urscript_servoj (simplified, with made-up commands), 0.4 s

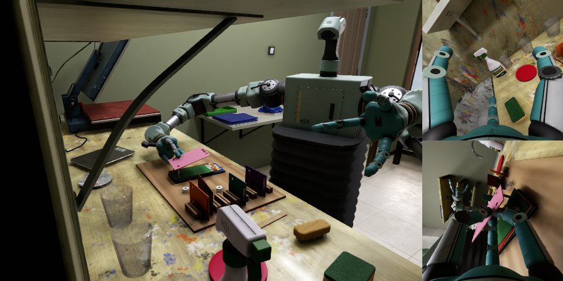R joints 46 75 -65 80 -26 77 -117, 485 -357 74, 35 93 -8, -25 1 -97, 0, tips 0 -10 146, 5 4 146, -6 4 146. L joints 44 39 -11 139 66 -89 137, 541 197 287, 91 -40 -8, -41 -90 -16, 142, tips 0 82 147, 71 -41 147, -71 -41 147. Torso joints 353. Base. Camera 1116 298 445, -74 -59 -32, -62 78 -1
right: servoj([0.8066, 1.3081, -1.1394, 1.3900, -0.4481, 1.3507, -2.0497])
right: rq_move(255)
right: set_thumb([0.000, -0.010, 0.146])
right: set_index([0.005, 0.004, 0.146])
right: set_middle([-0.006, 0.004, 0.146])
left: servoj([0.7672, 0.6805, -0.1920, 2.4214, 1.1503, -1.5477, 2.3840])
left: rq_move(0)
left: set_thumb([0.000, 0.082, 0.147])
left: set_index([0.071, -0.041, 0.147])
left: set_middle([-0.071, -0.041, 0.147])
set_torso([0.353])
set_base([0.000, 0.000, 0.0000])

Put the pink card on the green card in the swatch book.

right: servoj([0.8059, 1.3012, -1.1443, 1.3799, -0.4465, 1.3573, -2.0486])
right: set_thumb([0.000, 0.003, 0.140])
right: set_index([-0.009, -0.005, 0.135])
right: set_middle([0.009, -0.005, 0.135])
set_base([0.000, 0.000, 0.0001])
